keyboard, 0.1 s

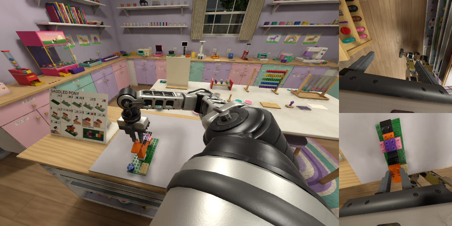R -143 395 343, 0 100 0, 98 0 -20, 24. L -473 183 -258, 0 100 0, 53 0 85, 110. Base. Head -58 36. Camera 560, 0 59 81, 100 0 0

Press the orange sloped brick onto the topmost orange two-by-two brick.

R> f3 x24
